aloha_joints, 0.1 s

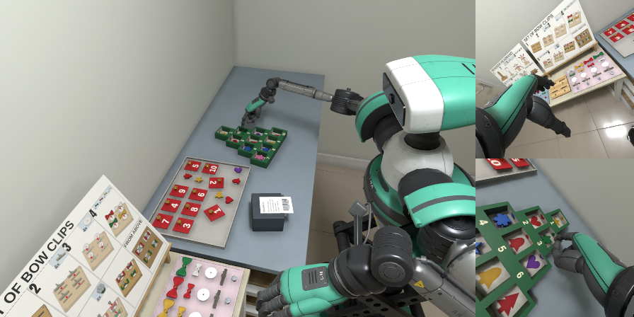R joints 26 67 -5 57 80 -64 -34, 469 -648 60, -13 -1 -99, 99 4 -13, 0, tips 32 78 95, 29 110 121, 5 40 64, -10 37 59, -22 38 55. L joints 92 107 -51 129 98 -81 25, 365 379 360, -1 0 -100, -100 1 1, 96, tips 15 12 123, 21 -106 124, 4 -106 125, -13 -107 122, -28 -104 102. Torso joints 230. Base. Camera 446 653 928, 6 -76 -64, -100 -8 0
[1.610, 1.874, -0.893, 2.250, 1.713, -1.411, 0.430, 1.00, 0.015, 0.012, 0.123, 0.021, -0.106, 0.124, 0.004, -0.106, 0.125, -0.013, -0.107, 0.122, -0.028, -0.104, 0.102, 0.453, 1.168, -0.089, 0.998, 1.397, -1.121, -0.599, 0.00, 0.032, 0.078, 0.095, 0.029, 0.110, 0.121, 0.005, 0.040, 0.064, -0.010, 0.037, 0.059, -0.022, 0.038, 0.055, 0.230, 0.000, 0.000, 0.000]

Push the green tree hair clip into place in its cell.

[1.610, 1.874, -0.893, 2.250, 1.713, -1.411, 0.430, 1.00, 0.015, 0.012, 0.123, 0.021, -0.106, 0.124, 0.004, -0.106, 0.125, -0.013, -0.107, 0.122, -0.028, -0.104, 0.102, 0.328, 1.201, -0.025, 1.059, 1.443, -1.097, -0.581, 0.00, 0.032, 0.078, 0.095, 0.029, 0.110, 0.122, 0.005, 0.040, 0.064, -0.010, 0.037, 0.059, -0.022, 0.038, 0.054, 0.230, 0.000, 0.000, 0.000]
